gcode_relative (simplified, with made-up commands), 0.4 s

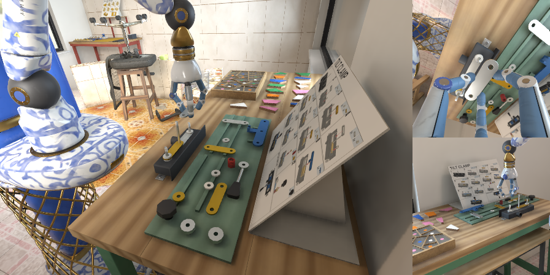R 422 190 980, 0 0 -100, 100 0 0, 42, tips 0 -21 147, 28 16 145, -29 17 145. Base. Camera 703 -356 1246, -34 79 -52, 93 36 -6

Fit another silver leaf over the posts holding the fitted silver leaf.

G91 G1 X-3.0 Y-5.2 Z0.0 A-0.2 B-0.8 C0.3 S26.7
